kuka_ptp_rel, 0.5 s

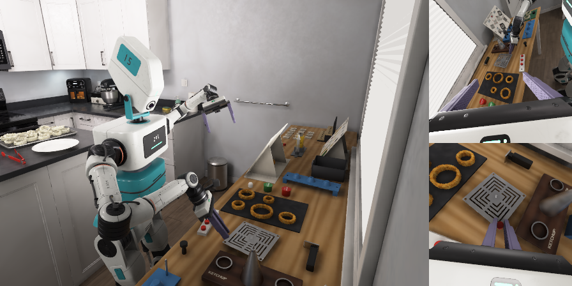R joints 70 49 -82 123 -135 76 66, 499 -159 916, 54 9 -84, 18 -98 1, 19. L joints 90 98 -54 117 136 -74 123, 372 283 1228, 42 -69 -59, -90 -24 -37, 128. Torso joints 385. Base. Camera 684 -983 1566, -25 91 -32, 96 26 0

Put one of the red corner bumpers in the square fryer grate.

R: PTP_REL {A1 -0.83, A2 -0.17, A3 -0.44, A4 -0.59, A5 -1.08, A6 -0.78, A7 0.10}
R: GRIP(0.3)
L: PTP_REL {A1 0.03, A2 -0.03, A3 0.04, A4 0.04, A5 -0.03, A6 -0.01, A7 0.08}
